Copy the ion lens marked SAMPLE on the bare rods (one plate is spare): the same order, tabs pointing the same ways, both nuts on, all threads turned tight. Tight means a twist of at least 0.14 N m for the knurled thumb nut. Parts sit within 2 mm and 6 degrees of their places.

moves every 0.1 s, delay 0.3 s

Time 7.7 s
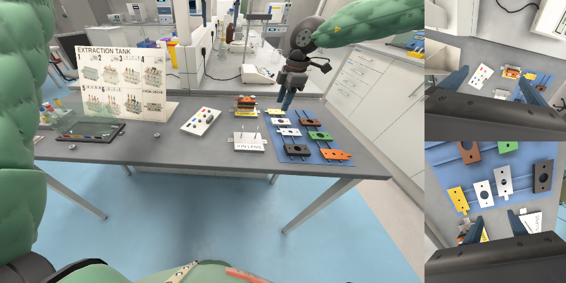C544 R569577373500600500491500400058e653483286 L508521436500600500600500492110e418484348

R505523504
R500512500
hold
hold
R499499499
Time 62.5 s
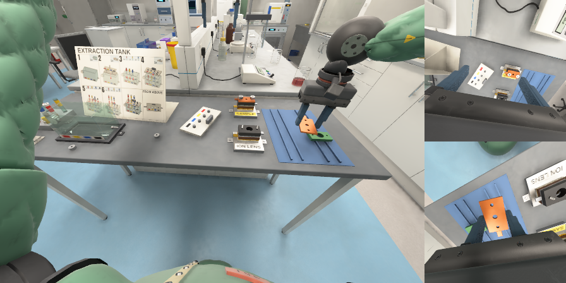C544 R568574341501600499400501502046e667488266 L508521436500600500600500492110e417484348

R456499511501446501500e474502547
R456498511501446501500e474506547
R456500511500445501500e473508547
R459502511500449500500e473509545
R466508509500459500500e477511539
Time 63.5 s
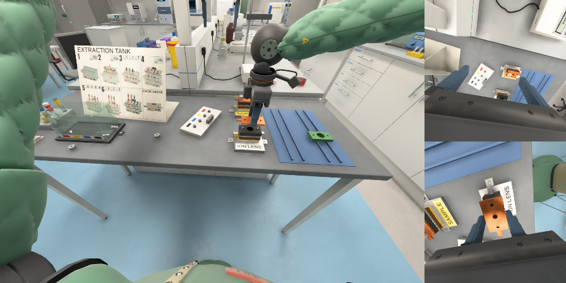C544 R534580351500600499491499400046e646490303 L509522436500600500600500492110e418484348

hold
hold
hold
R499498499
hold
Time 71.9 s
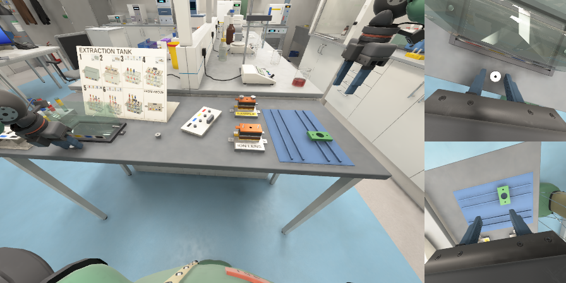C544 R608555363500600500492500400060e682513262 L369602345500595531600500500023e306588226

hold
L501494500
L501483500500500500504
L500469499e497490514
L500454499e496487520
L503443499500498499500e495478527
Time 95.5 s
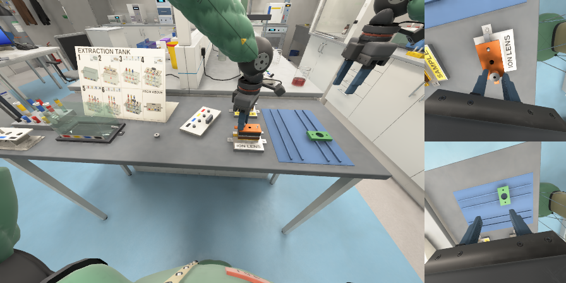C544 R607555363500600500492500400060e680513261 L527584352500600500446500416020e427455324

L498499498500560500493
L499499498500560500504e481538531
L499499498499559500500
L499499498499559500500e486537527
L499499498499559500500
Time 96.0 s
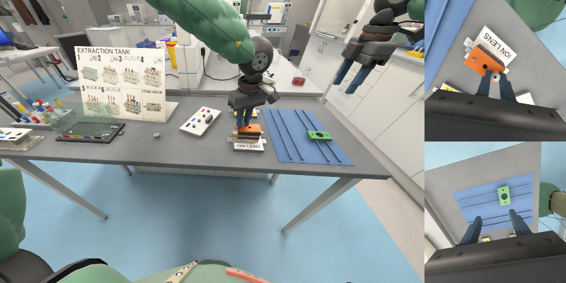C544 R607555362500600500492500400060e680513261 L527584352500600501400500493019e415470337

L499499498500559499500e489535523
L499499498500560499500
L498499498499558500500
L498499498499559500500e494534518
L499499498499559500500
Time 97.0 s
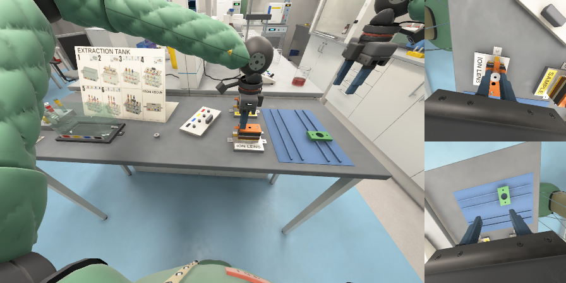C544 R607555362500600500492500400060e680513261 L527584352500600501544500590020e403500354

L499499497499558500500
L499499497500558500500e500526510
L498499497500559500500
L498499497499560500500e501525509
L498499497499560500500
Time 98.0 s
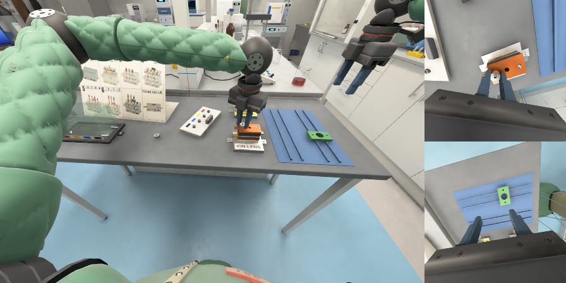C544 R607555362500600500492500400060e680513260 L527584352501600500556500417020e401522362

hold
hold
L499499499500500500500
hold
hold
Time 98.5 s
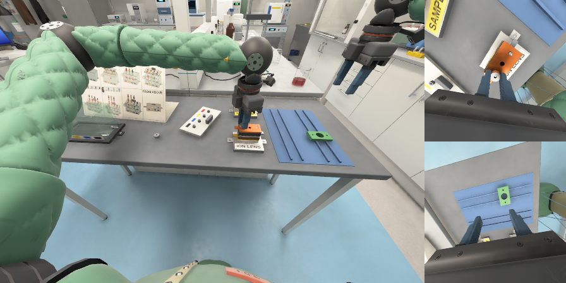C544 R607555362500600500492500400060e680513260 L527584352501600500527500404020e401525363

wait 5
L499499499500500500511
L499499498500497500500
L498499498500491501500
L498498498500473501500
L499498499500454500500e503489498
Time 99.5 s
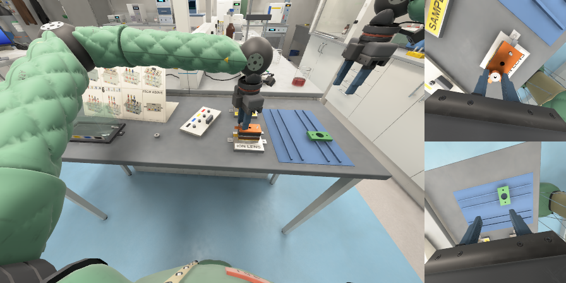C544 R607555362500600500492500400060e681513261 L527584352501600500530500404030e401526363

L500498499500444500500
L499498499500441500500e503484496
L499499499500442499500
L499499499500442499500e503483495
L499499499500441500500
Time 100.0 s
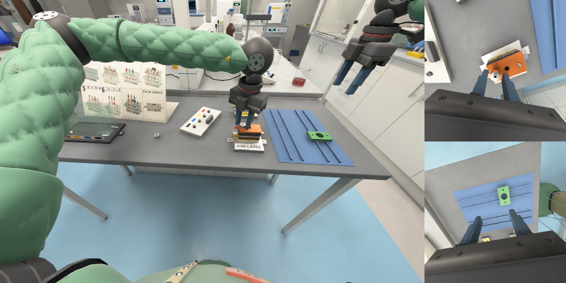C544 R607555362500600500492500400060e681513261 L527584352500600500591500459031e402519361

L499498499500442500500e505482495
L499499499500442500500
L499498499500441499500e505482494
L499498499500441499500
L499498499500442500500e507480493
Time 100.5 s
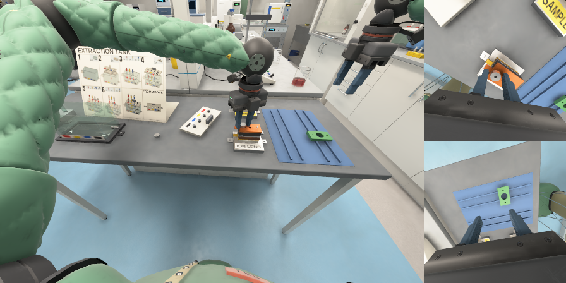C544 R607555362500600500492500400060e680513261 L527584352500600500587500550031e403508358

L499499499500442500500
L499498500500441500500e509477491
L499499499500441500500
L499498499500442500500e511477490
L499499499500443500500
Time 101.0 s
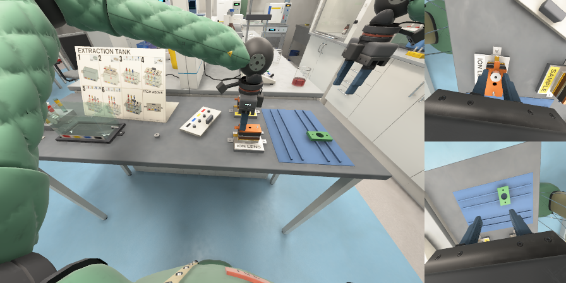C544 R607555362500600500492500400060e680513261 L527585352500600500499500600031e405496353

L499498500500442500500e513475488
L499499499500441500500
L499498499501441500500
L499499499500442500500e518473484
L499498499500442500500
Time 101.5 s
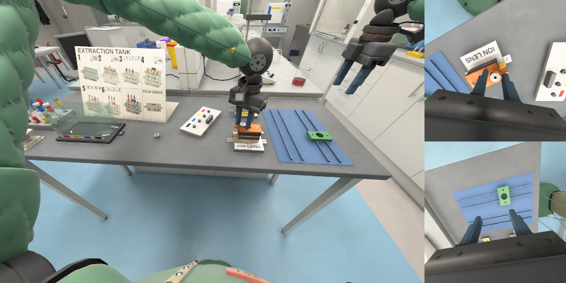C544 R607555363500600500492500400060e680513261 L527585352500600500413500549031e410482345

L499498499500442500500
L499498499500442500500
L499499499500442500500e528471478
L499499499500445500500
L499498499500465500500
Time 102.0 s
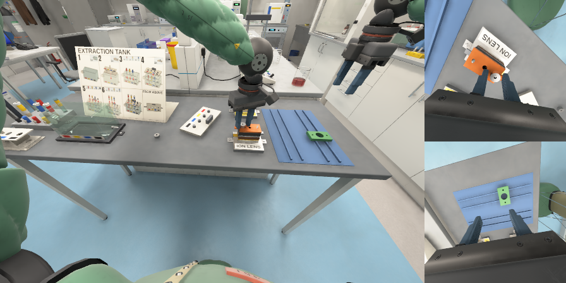C544 R607555363500600500492500400060e680513261 L527585352500600500420500440031e418466334

hold
L498499500
L498500500500500500500
hold
hold
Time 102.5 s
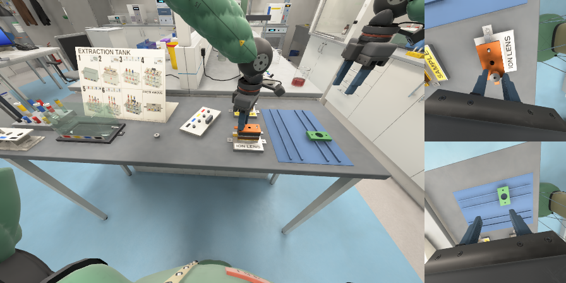C544 R607555363500600500492500400060e680513261 L527585352500600500451500413030e425457326

L499498498500503500483
L499498499500510500500
L499499499500528500500
L499499499500546500500
L499499499500556500500
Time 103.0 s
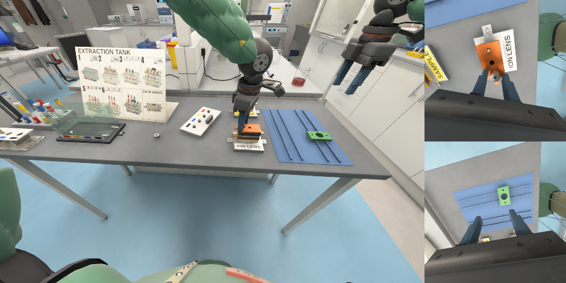C544 R607555363500600500492500400060e680513261 L527585352500600500442500418020e424458327

L499499499500559499500
L499499499500559499493e483538528
L499499499500559499504
L499499499500559500500
L499499499500558500500e490535523
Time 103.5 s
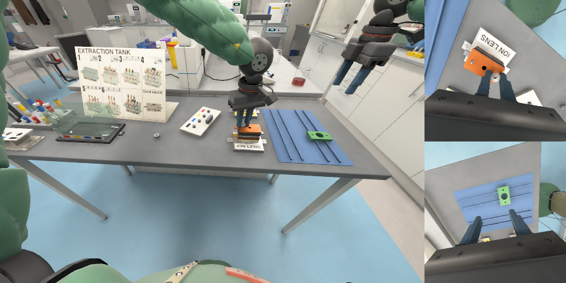C544 R607555363500600500492500400060e680513261 L527584352500600500400500493019e414473339

L500499499500558499500
L500499499500559499500e492533519
L500499499500559499500
L500499499500558500500e495531517
L500499499499558500500e496531516
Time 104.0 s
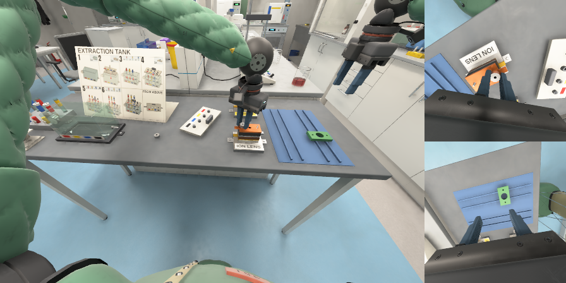C544 R607555362500600500492500400060e681513261 L527584352500600500454499589020e407489349

L500499499499559500500
L500499499499558499500e497529513
L500499499500558499500
L500499498500558499500e499526511
L500499498500558500500
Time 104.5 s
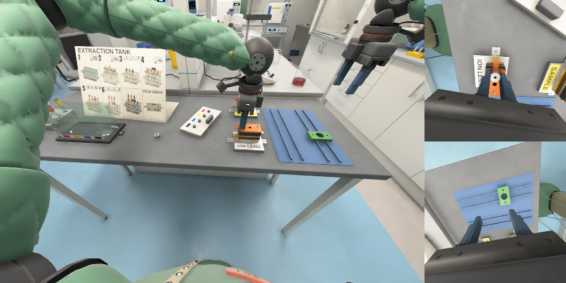C544 R607555362500600500492500400060e681513261 L527584352500600500554500584020e404503355

L500499498500558500500e500525510
L499499498499559500500
L499499498499559500500e500524509
L499499498499559500500
L499499498500559500500e502523508
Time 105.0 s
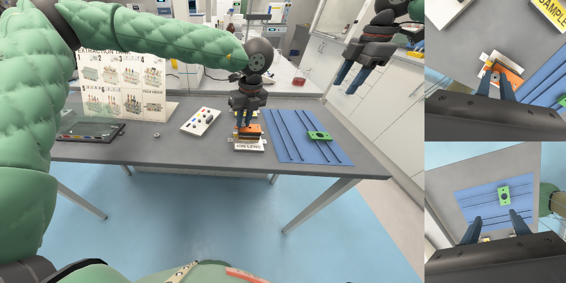C544 R607555362500600500492500400060e680513261 L527584352500600500600500496020e402514359

L499499498500557500500e502522507
L499499498500557500500
L499499498500554500500e502519506
L499499498500536500500
L499499498499515500500
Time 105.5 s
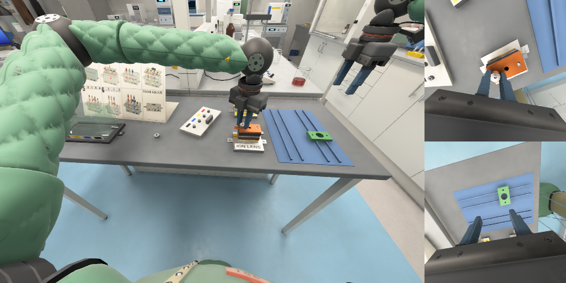C544 R607555362500600500492500400060e680513261 L527585352500600500556500417020e401524363

hold
hold
L498499499500496500511
L498499499500490500500
L498499499500472500500e503494499
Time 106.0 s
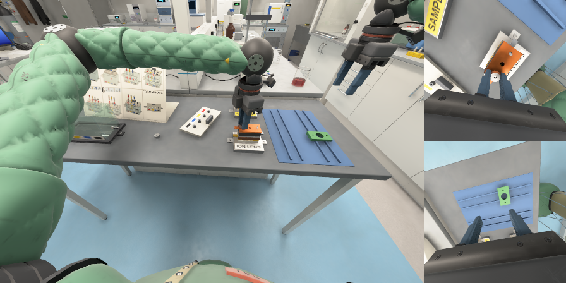C544 R607556362500600500492500400060e680513261 L527585352500600500526500403020e401527363

L499499499500453500500
L500498498500443500500e504485497
L499499498499442500500
L499498499500442500500e503484496
L499499500500442500500
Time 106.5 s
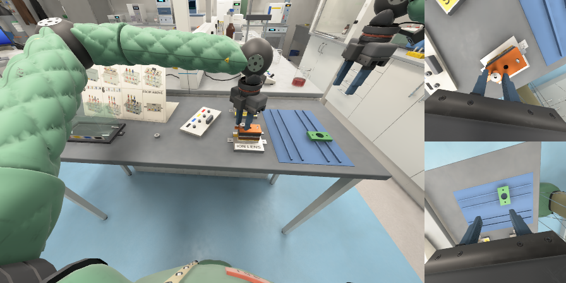C544 R607555362500600500492500400060e681513261 L527585352500600500575500434031e402522362

L499498499500442500500e505482495
L499499499500441500500
L499498499500442500500e505482495
L499499499500441499500
L499498499500441499500e505481493
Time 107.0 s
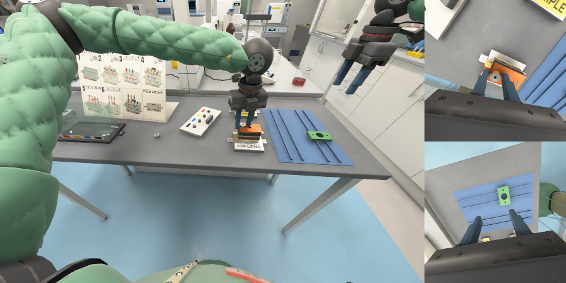C544 R607555362500600500492500400060e681513261 L527585352500600500595500531031e402511359

L499499499500441500500
L499498499500442500500e509479492
L499499499500443500500
L499498499500441500500e510478491
L499498499500441500500
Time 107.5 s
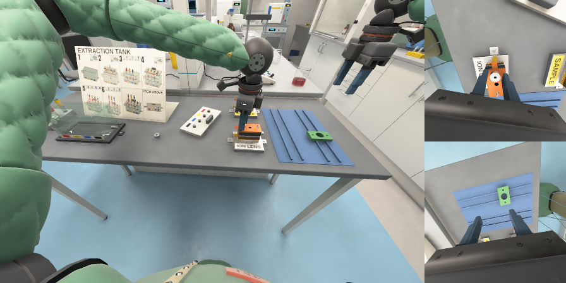C544 R607555362500600500492500400060e680513261 L527585352500600500520500598031e404500354

L499498499501442500500e512476489
L499499499500441500500
L499499499500441500500e515474487
L499499499500441500500
L499498499500441500500
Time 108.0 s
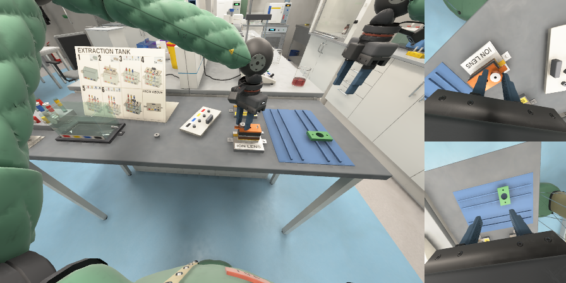C544 R607555363500600500492500400060e680513261 L527585352500600500419500558031e408486348

L499498499500442500500e519473484
L499498499500443500500
L499498499500442500500
L499499499500443500500
L499498499500446500500e528473478
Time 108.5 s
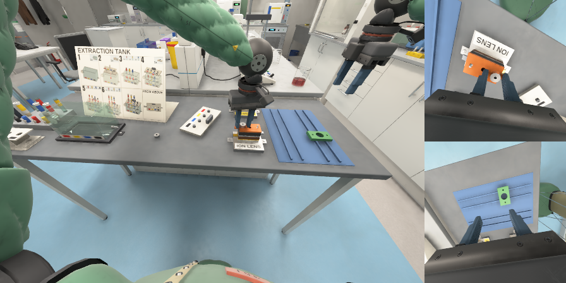C544 R607555363500600500492500400060e680513261 L527585352500600500409500458031e415470337

L499498499500465500500
L499498499500485500500
hold
hold
hold
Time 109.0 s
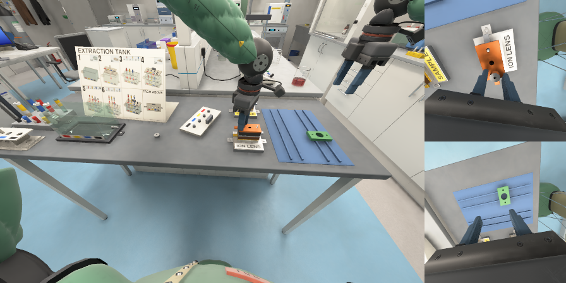C544 R607555363500600500492500400060e680513261 L527585352500600500451500413031e424459328

hold
L500498498501504500480
L499498499501510500500
L499499499500528500500
L498499499500547500500
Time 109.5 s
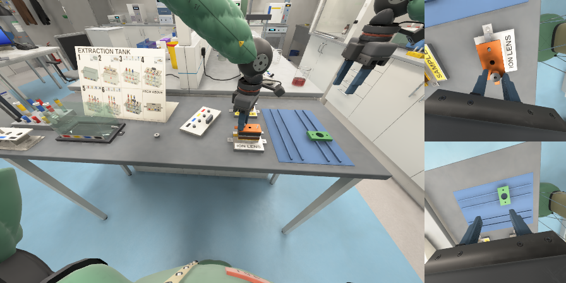C544 R607555363500600500492500400060e680513261 L527585352500600500448500415029e424459328

L498499499500557500500
L499499499500559500500
L499499500500559500500e485538529
L499499500500560500500
L499499500499560500500e488536524
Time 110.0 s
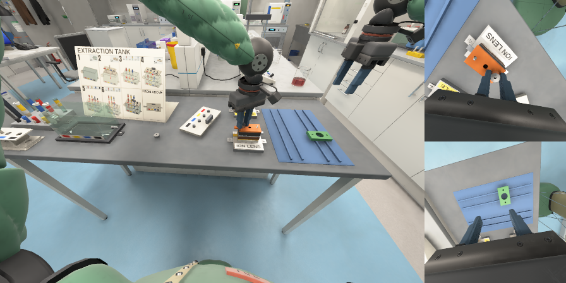C544 R607555363500600500492500400060e680513261 L527585352500600500401500485019e415472338

L499499500499560500500
L500499500500559499500e491534520
L500499499500560499500
L500499499500561499500e494533518
L500499499500559499500
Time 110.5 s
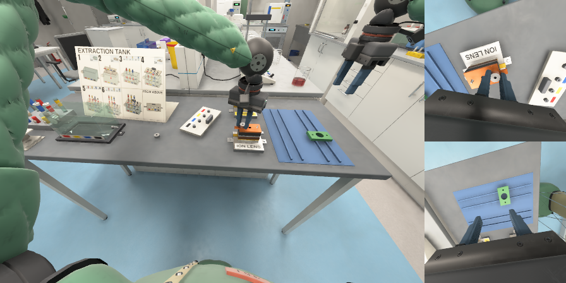C544 R607555363500600500492500400060e680513261 L527585352499600500430500572019e407488348

L500499499500559499500e496531515
L500499499499559499500
L500499499499560500500e498529513
L500499499500558500500
L500499498500552499500e500525510
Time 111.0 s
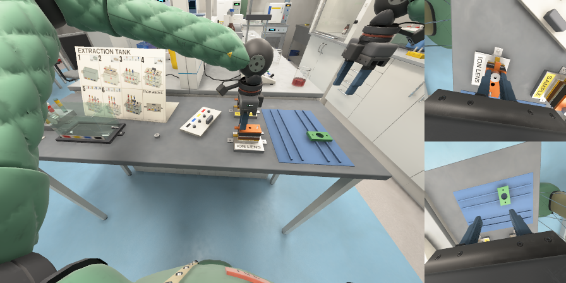C544 R607555362500600500492500400060e681513261 L527585352500600500540500592019e404502355

L500499498500544499500
L500499498499535500500
L500499498499528500500e502514506
L500499498500518500500
L499499498500510499500
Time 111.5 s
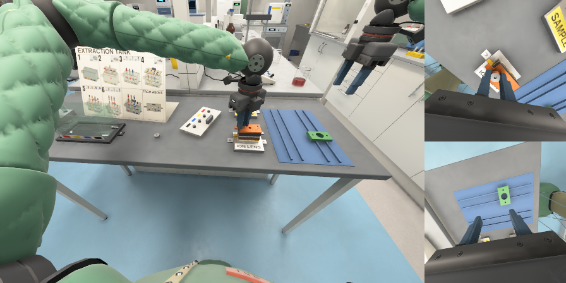C544 R607555362500600500492500400060e681513261 L527585352500600500593500537019e402511359

L499499498500507500500
L499499498500506500500
L499499498500506500500
L499499498500505500500
hold
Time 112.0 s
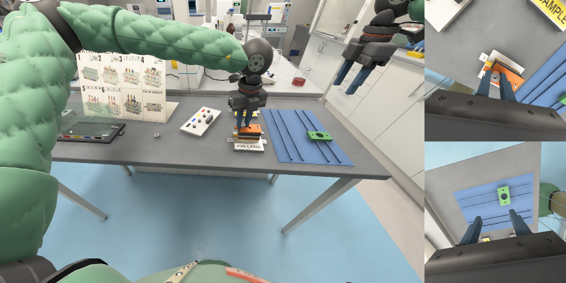C544 R607555362500600500492500400060e681513261 L527585352500600500598500522019e402513359

hold
L499499498499502500520
hold
L499499498500501500500
hold
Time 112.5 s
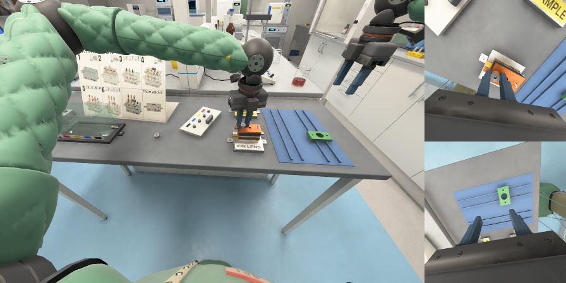C544 R607555362500600500492500400060e680513261 L527585352500600500598500518020e402514360

L499497499500499500500
L496486500500496500500
L491476500500490499500
L479477500500473499500e481484487
L466485501500456500500e471482482
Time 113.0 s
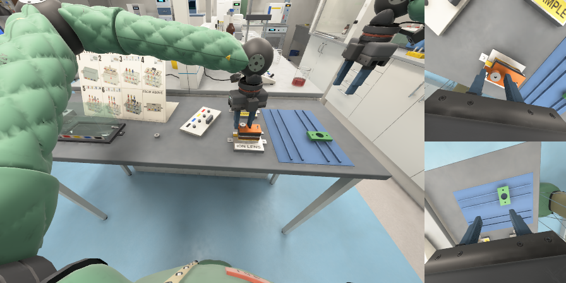C544 R607555362500600500492500400060e680513261 L526583352500600500598500520039e401513359

L459492502500447500500e466484480
L458497502500445500500e465487480
L458499503500444500500e466489479
L459499502499445500500e467490477
L458498502500444500500e466490475
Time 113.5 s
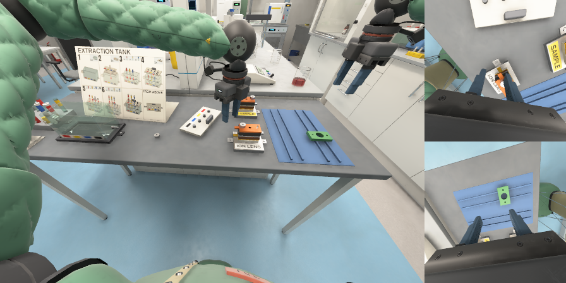C544 R607555363500600500492500400060e681513261 L509577353500600500551500586039e386504349

L458498502500445500500e468491475
L458498502500445500500e469493475
L458499502500445500500e470494474
L458499502500444501500e471495474
L458499502500444501500e473496474
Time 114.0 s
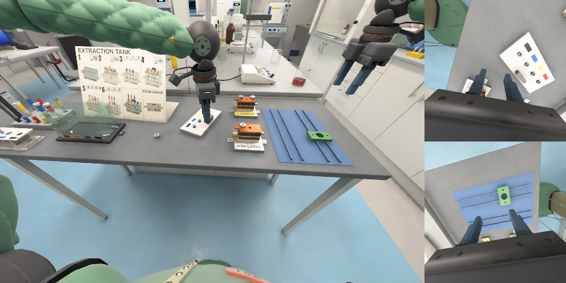C544 R607555363500600500492500400060e681513261 L490577355501600500465500594039e367498335

L458499502500444500500e472497472
L458499502500444500500e473498471
L459498502500445500500e475500473
L458499502500444501500e476501473
L458500502500445501500e473513477
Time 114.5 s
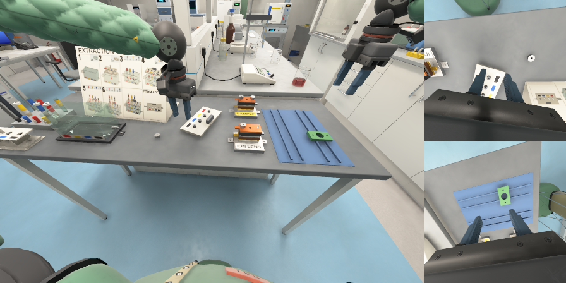C544 R607555363500600500492500400060e681513261 L466577357501600500401501510039e350495319

L459504502500446500500e472523481
L462516502500450500500e471536488
L469527502500459500500e479535495
L480530501499474500500
L491524500500489501500
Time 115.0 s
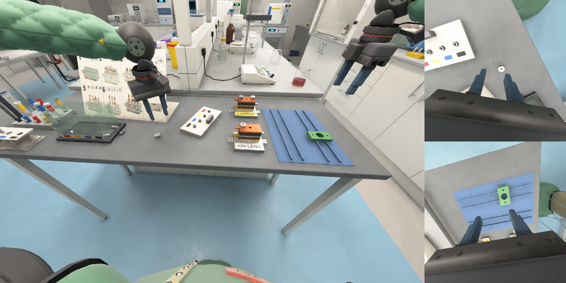C544 R608555363500600500492500400060e681513261 L446582359501600500434501425039e334504306

L498515498500497501500
hold
hold
hold
hold
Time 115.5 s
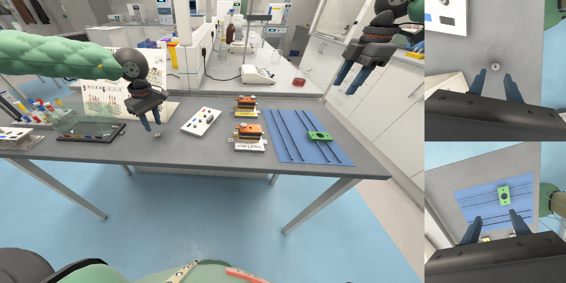C544 R608555363500600500492500400060e681513261 L443590359500600500447500415039e331512306

hold
L499499500
L499500501
hold
L500499499
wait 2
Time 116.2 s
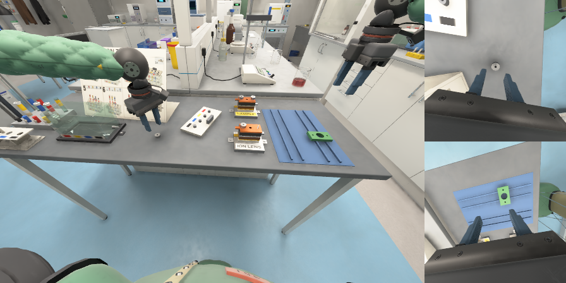C544 R608555363500600500492500400060e681513261 L443591360500600500447500415039e331512306

L500507498e500510507
L501515497500499500500e499520511
L501520497
L501520498
L500517499
L500513499
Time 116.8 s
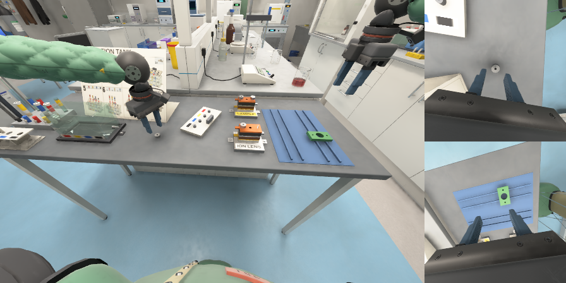C544 R608555363500600500492500400060e681513261 L443596359500600500448500415039e330517309

L499507499
hold
hold
hold
L500499499500500499474
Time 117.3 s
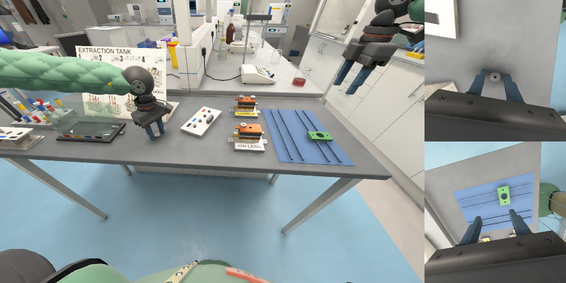C544 R608555363500600500492500400060e681513261 L444602359500600500448500415039e330519310

hold
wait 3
L499498499500500500492
L499491499
L499479499
L500463499e502486496
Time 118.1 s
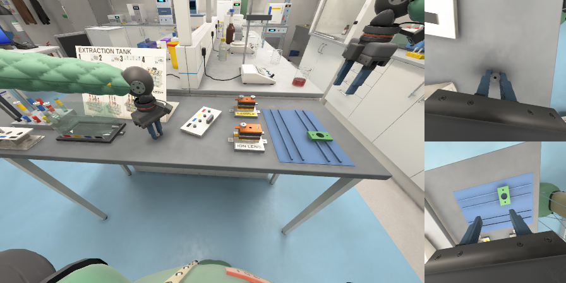C544 R608555363500600500492500400060e681513261 L444602359501600500448500415021e330520310

L500449499e503481493
L510443499e510475500
L527448497e523469513
L547462496500500501500e538462529
L562481495e550464541
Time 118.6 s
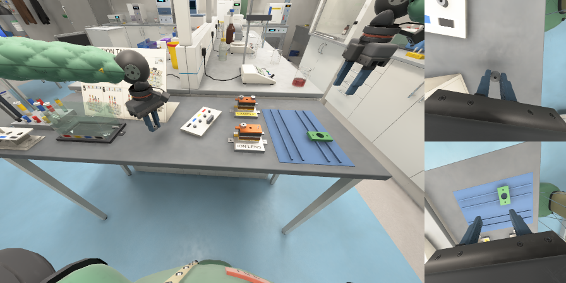C544 R608555363500600500492500400060e682513261 L445583359501600500448500415021e331513306

L569495495e557471547
L572499494e562474547
L569499494e563477542
L569498493e565480539
L569498494e566483536
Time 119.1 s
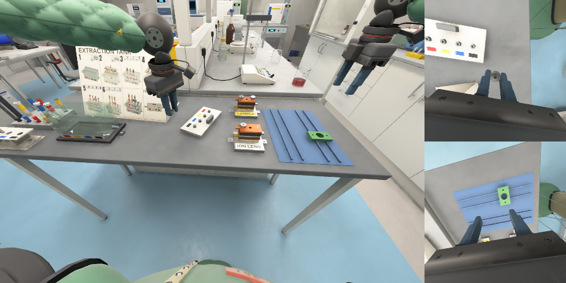C544 R608555363500600500492500400060e681513261 L472573357499600500448499415021e356494324

L571499494e570487534
L570499495e571490530
L570499495e571493527
L567499495e569496523
L559499495
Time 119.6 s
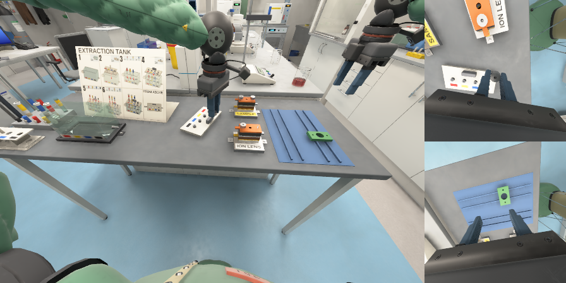C544 R607555363500600500492500400060e681513261 L508573353499600500448499415021e391484340

L545501496
L529507498
L514509499
L505505499
hold
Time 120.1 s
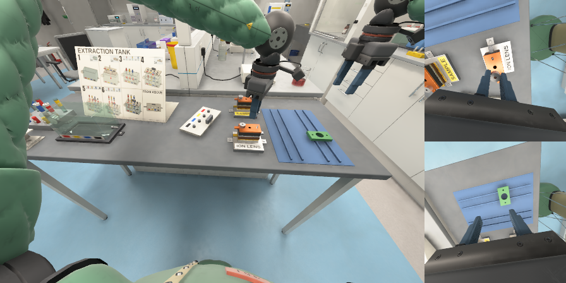C544 R607555363500600500492500400060e680513261 L539574351499600500448499415021e417482347

hold
hold
hold
hold
L498498500
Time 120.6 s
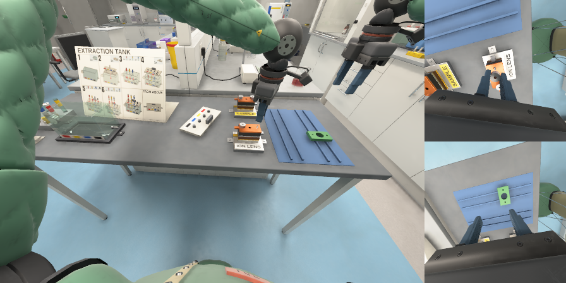C544 R607555362500600500492500400060e680513261 L541576351500600500448500415021e420483348

hold
hold
hold
L499499499
L499500499
